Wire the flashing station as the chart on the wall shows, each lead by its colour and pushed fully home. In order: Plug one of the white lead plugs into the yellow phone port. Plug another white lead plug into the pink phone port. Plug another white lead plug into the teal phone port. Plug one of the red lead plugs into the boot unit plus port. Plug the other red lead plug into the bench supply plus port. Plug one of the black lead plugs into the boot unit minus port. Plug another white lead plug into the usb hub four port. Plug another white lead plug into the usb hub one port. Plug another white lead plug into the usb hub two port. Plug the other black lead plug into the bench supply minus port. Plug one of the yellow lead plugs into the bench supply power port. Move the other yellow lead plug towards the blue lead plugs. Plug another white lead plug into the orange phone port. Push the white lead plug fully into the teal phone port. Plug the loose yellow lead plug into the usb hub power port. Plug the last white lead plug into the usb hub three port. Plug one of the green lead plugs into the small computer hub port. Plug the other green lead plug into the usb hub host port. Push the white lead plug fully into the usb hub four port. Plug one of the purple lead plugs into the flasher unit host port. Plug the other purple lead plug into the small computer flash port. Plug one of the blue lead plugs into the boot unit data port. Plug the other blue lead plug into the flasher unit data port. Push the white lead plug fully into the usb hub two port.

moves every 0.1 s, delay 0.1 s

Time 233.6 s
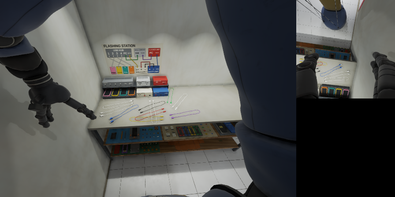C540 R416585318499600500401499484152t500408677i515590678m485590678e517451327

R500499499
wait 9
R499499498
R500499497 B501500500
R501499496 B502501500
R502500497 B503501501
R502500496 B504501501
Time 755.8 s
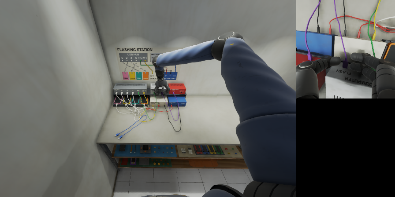C540 R537654452517598508402517495023t500476659i515522660m485522660e591527374

R500487453e523490491
R498494444499498500500e525492490
R495499440499495500500t500498500i500502500m500502500e523496491
R487501441499487500500e519496492
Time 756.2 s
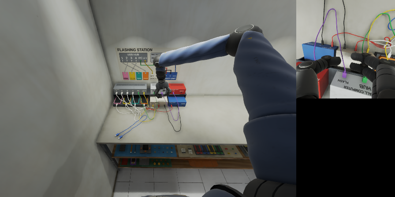C540 R536650432517598509402517493023t500476659i515522660m485522660e601520370

R478501444498478501500e510497495
R470499452497470501500e501495498
R466498459497465501500e496495500
R464497463497463501500e493495501
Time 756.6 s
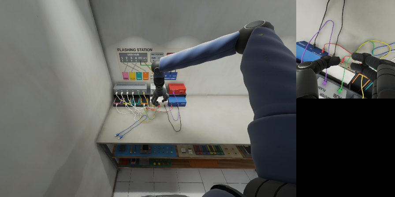C540 R526650410512598513411516458027t500475658i515524660m485524660e606517367

R463498464496462501500e490498503
R461500465496463501500e485499505
R459503466497465501500e480501507
R456507468497466501500e474504509
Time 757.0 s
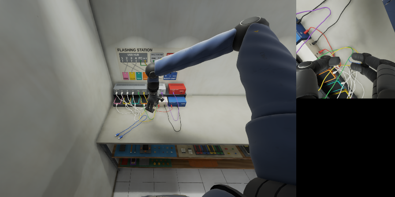C540 R510650395504599513447513416027t500475658i515524660m485524660e601514368

R454510469497468500500e469506511
R452513470497470500500e463508512
R452515471498471500500e460511512
R451516471498471500500e458512511
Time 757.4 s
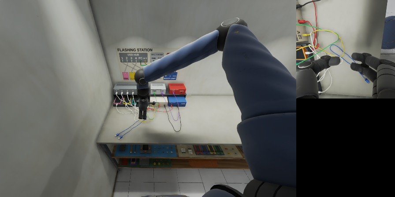C540 R490655382499600510493510401027t500475658i515524660m485524660e586515373

R452516471498471500500e456511509
R452517471498471499500e451509507
R453517472498472499500
R455520472499473499500
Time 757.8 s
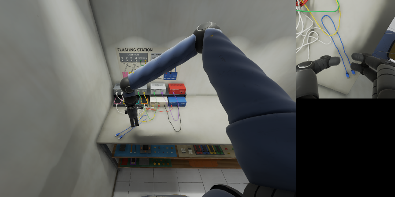C540 R469663369497600506537506407027t500475658i515524660m485524660e564518376

R461524474499475500500
R469525477499479500500
R476523481500483500500e468515500
R483517486500488500500
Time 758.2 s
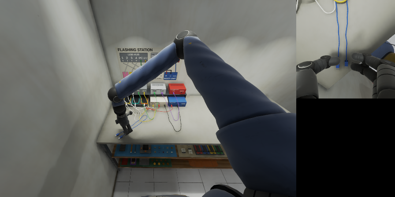C540 R454674359497600503567504426027t500475658i515524660m485524660e544526378

R489512490500492500500
R495506495500496500500
R498501498
hold
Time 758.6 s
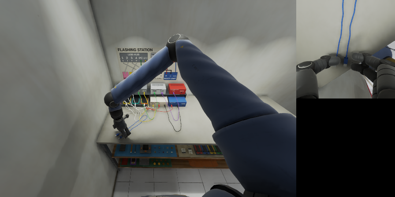C540 R450679356498600503575504433027t500475658i515524660m485524660e536529377

hold
R499506497500501500500t500502500m500499500
R498513495t500505499i500497499m500497499
R498517495500501500500t500502500i500499500m500499500
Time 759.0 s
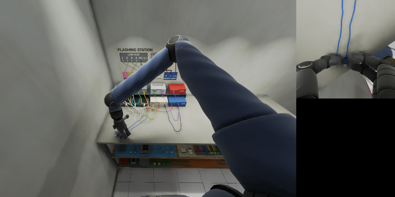C540 R450681355497600503574504433026t500476658i515524660m485524660e535530377

R499517496t500504499i500497499m500497499
R499514498t500500501i500498501m500498501
R499509499t500501499i500498499m500498499
R500504498500501499500t500499501i500499501m500499501
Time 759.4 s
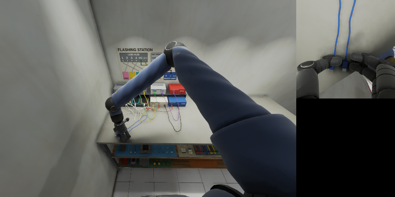C540 R449688354497600503573504432020t500479658i515521660m485521660e534536378

R500500498499501499500t500502499i500498499m500498499
R500499498498500498500t500504498i500496499m500496499
Rt500508496i500493497m500493497
R499499498499500499500t500508497i500494498m500493498
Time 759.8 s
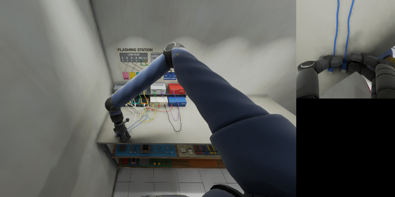C540 R450688354499600501573501432014t500481657i515519659m485518659e533538378

Rt500497503i500501502m500502502
Ri500498503m500503502
hold
Ri500496501
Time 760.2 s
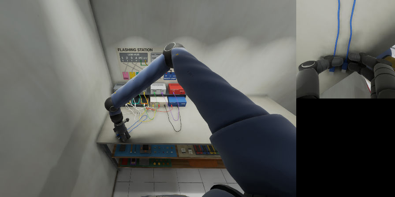C540 R450688354500600500573500432013t500481658i515515660m485518660e533538378

Rt500499500i500495500
Ri500495500
Ri500494499
Ri500494499
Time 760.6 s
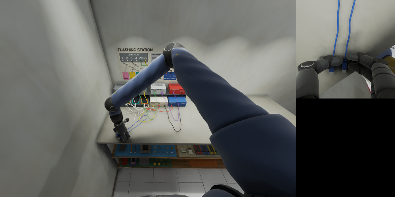C540 R450688354500600500573500432011t500480658i515510660m485518660e533538378

Ri500495500
Rt500501500i500499500
Rt500504499i500499499m500497499
Rt500506498i500498498m500496499
